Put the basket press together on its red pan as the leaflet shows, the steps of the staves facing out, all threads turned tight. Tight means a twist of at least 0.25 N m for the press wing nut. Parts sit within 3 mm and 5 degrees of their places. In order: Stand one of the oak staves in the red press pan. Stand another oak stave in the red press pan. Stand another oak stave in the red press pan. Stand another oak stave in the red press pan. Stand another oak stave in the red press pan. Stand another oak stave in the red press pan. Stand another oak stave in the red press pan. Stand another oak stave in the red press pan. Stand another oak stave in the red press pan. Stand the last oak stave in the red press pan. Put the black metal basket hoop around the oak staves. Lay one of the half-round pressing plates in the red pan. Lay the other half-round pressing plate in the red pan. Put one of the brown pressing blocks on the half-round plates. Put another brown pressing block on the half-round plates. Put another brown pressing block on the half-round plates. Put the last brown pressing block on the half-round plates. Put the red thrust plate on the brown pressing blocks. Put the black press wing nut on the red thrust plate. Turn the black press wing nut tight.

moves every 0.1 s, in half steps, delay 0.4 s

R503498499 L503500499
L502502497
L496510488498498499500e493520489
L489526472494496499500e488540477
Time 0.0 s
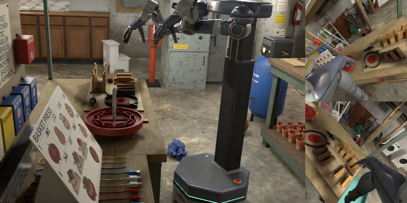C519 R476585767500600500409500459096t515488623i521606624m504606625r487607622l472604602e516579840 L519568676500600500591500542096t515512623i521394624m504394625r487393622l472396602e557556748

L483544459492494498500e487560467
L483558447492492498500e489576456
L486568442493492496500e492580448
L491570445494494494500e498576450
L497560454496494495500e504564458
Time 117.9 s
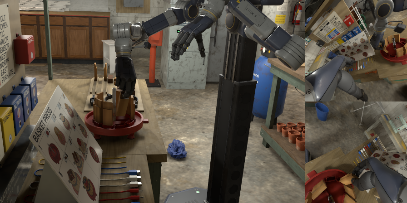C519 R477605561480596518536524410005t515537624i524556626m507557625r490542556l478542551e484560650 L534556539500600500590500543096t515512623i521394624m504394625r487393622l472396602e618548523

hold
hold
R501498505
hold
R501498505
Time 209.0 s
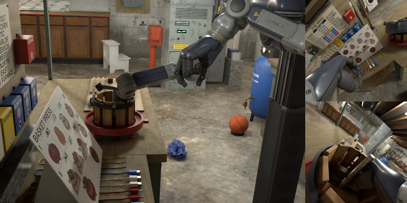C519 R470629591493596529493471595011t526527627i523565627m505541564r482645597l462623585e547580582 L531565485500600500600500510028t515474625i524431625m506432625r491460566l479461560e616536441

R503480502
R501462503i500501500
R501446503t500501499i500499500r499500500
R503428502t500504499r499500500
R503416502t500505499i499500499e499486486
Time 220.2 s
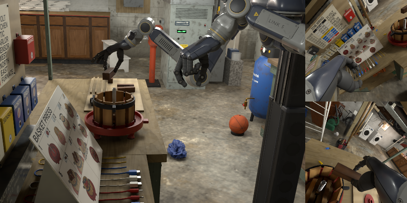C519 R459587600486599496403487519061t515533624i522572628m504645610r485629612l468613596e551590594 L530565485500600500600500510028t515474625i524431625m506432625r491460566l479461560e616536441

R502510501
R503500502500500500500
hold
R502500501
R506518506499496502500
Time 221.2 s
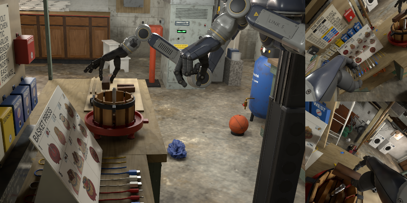C519 R458596589486599492401486501061t515533624i522572628m504645610r485629612l468613596e555593596 L530565484500600500600500510028t515474625i524431625m506432625r491460566l479461560e617536441

R502556501
R503546502
R502538504
R502530504
R503516502
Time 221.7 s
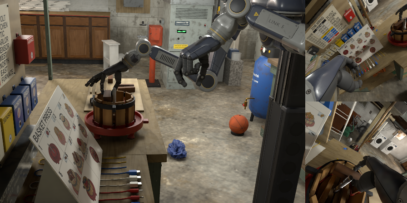C519 R458613589487599491401487501061t515533624i522572628m504645610r485629612l468613596e562597600 L530565485500600500600500510028t515474625i524431625m506432625r491460566l479461560e616536441

R502504501
hold
hold
hold
hold
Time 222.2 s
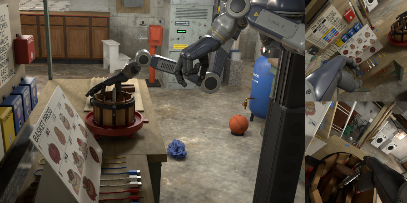C519 R458621590487599491401487501061t515533624i522572628m504645610r485629612l468613596e565599601 L530565485500600500600500510028t515474625i524431625m506432625r491460566l479461560e616536441

R502496504
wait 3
R501502503500496500500
R501504503
R501504503500498500500
R502504504
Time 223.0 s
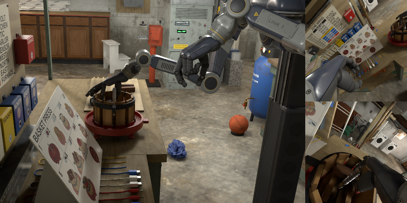C519 R458621590487599491401487501061t515533624i522572628m504645610r485629612l468613596e564599601 L531565485500600500600500510028t515474625i524431625m506432625r491460566l479461560e616536441

R502504504
hold
R502500501
hold
hold
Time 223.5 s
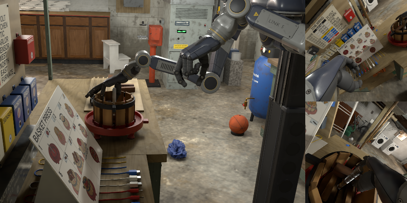C519 R458622590487599491401487499061t515533624i522572628m504645610r485629612l468613596e564599602 L530565485500600500600500510028t515474625i524431625m506432625r491460566l479461560e616536441

hold
Rt497492500i500502500
Rt495487499i500504500
Rt494484498i500504500
Rt497492499
Rt502503501i499501499
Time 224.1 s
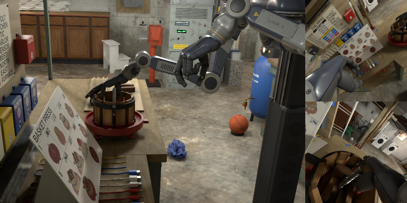C519 R458622590487599491401487499061t515533624i522572628m504645610r485629612l468613596e564599602 L530565485500600500600500510028t515474625i524431625m506432625r491460566l479461560e616536441

Rt505508502i499501499
Rt505507501i499502499
Rt503504500i500500499
Ri500500499
hold
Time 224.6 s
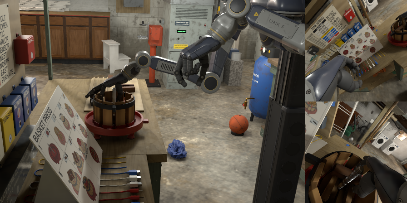C519 R458622590487599491401487499074t511522624i522576627m504645610r485629612l468613596e564599602 L531565485500600500600500510028t515474625i524431625m506432625r491460566l479461560e616536441

Ri500500499
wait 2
R503490502
R503478502
R502458504
R502438504e476486481
R501420503
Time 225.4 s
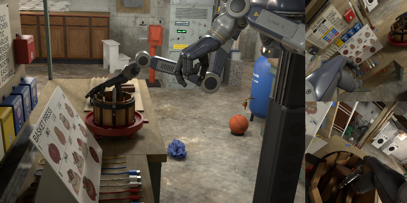C519 R458622590487599491401487499068t515527624i521576625m504645610r485629612l468613596e564599602 L531565485500600500600500510028t515474625i524431625m506432625r491460566l479461560e616536441

R502410501
R502412501
R503426502
R502456504
hold
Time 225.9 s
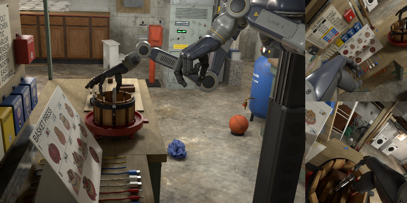C519 R458606590487599491401487499068t515527624i521576625m504645610r485629612l468613596e558595598 L531565485500600500600500510028t515474625i524431625m506432625r491460566l479461560e616536441

hold
hold
R502498501
hold
Lt500503500i497492500m498488500r499502505l501501505
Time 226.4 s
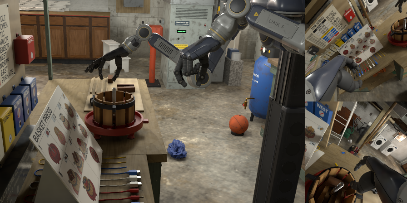C519 R458594590487599491401487499068t515527624i521576625m504645610r485629612l468613596e554592596 L531565485500600500600500510028t515474625i524431625m506432625r491460566l479461560e616536441

Lm498484502r499498509l500498508
Li498494500m499482503r498498509l499499508
Lm500482501r499497510l498498508
Lm500481500r499496510l498497508
Lm500481499r500495510l499496508
Lm500481497r500494510l500495508
Lm500481495r500493509l500494508
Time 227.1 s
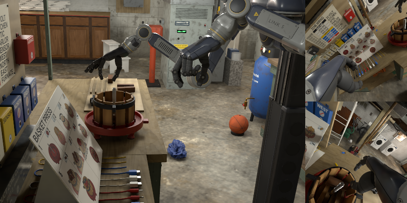C519 R458594590487599491401487499068t515527624i521576625m504645610r485629612l468613596e553592595 L531565485500600500600500510043t515477625i521424625m504414628r489459575l478460568e616536441

Lm500482494r499492509l500493507
Lm500482493r499491509l500493507
Lm500483491r500490508l500492507
Lm500485492r500489507l499491506
Lm500489494r500488507l499490506
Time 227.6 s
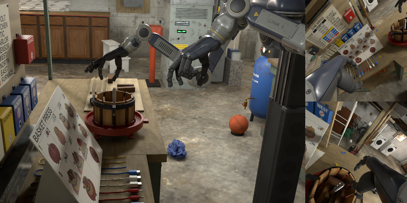C519 R458594590487599491401487499068t515527624i521576625m504645610r485629612l468613596e553592595 L531565485500600500600500510059t515477625i521424625m504384624r488451591l477453581e616536441

R509488508 L492502514500502500500m500493496r500488506l499490505
R522466518501498498500 L472510535501508503500m500494496r500487505l499489504
R538450530502498497500 L454516556501512503500r499486504l499489503
R556450543500498496500 L440520571500516504500r499486503l499491503
R568456553501496494500 L433522576500518504500r499487502l499494503e390494504
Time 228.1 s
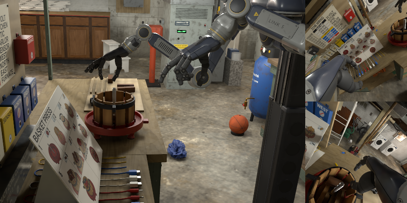C519 R458593590487599491401487499068t515527624i521576625m504645610r485629612l468613596e553592596 L530565485500600500600500510071t515477625i521424625m504360613r488434604l476440592e615536441

R576462560503496495500 L434524577500518504500r500490502l500496502
R579464559503496495500 L436522576501516505500r500492502l500496502
R580466558504496493500 L434522577501516505500r500494502l500496502
R568474550 L444520565501514505500r500495502l500496502e420508528
R546484535502498497500 L464514544501510503500r500495502l500496502
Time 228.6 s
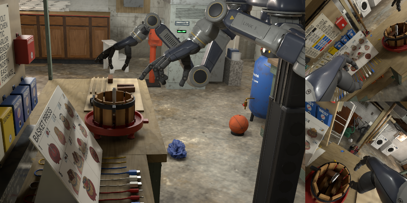C519 R471582600490599492401490496068t515527624i521576625m504645610r485629612l468613596e552591598 L515570501498600500600502496073t515477625i521424625m504355610r487413610l474426597e589536440

R532488524502498497500 L476508528501508503500r500495502l500496502
R528488519502498497500e490488497 L480506525501506503500r500495502l499496502
R525486520e490484482 L480506525501506503500r499495502l499495501
R522482522503500499500e482460433 L481506524501506503500r499495501l499495501
R535484528502500497500e474424384 L473510533501508503500r499494501l500495501
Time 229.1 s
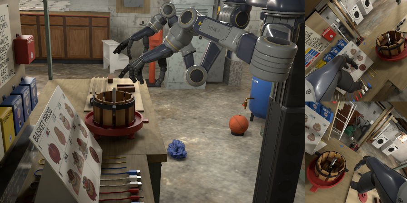C519 R488575613493600495400493494068t515527624i521576625m504645610r485629612l468613596e549591601 L500576517495600501599505484073t515477625i521424625m504355610r487403613l474419600e570538446

R557482537503498495500e465384369 L454516552501512503500r500494501l500496501
R573478549504496493500e453356392 L441520567502514504500r500494500l499495500
R578474557504496493500e445344432 L434522574502516504500r500494500l499495500
R573474556504496493500e448358471 L434524577501518505500r500494500l499495500
R563478547504496493500e459388498 L433524579501518505500r500495500l499496500
